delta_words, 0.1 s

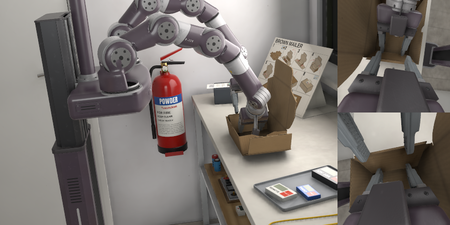R 249 645 1760, -5 72 69, 100 0 7, 66. L 243 580 1793, 4 85 -52, -100 2 -6, 67. Base. Camera 676, -3 30 95, 100 10 0

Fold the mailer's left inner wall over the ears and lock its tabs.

R down 6 away 12 cw 1 tipright 1 L down 8 near 7 tipnear 1 ccw 1 close 1 B500500500
